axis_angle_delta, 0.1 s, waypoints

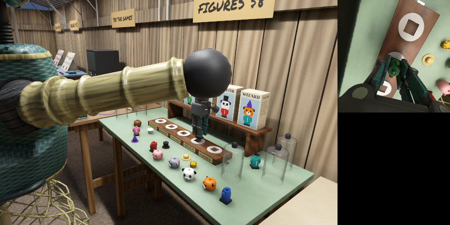R 747 -213 85, 1 1 -100, -98 -19 -1, 26. Base. Camera 94 -955 505, 51 80 -32, 85 -53 2

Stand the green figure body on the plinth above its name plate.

position: -0.1 0.3 -0.2; rotation: -0.30 0.41 0.86 0.4; gripper: 1.6
base: 0.0 0.0 0.0
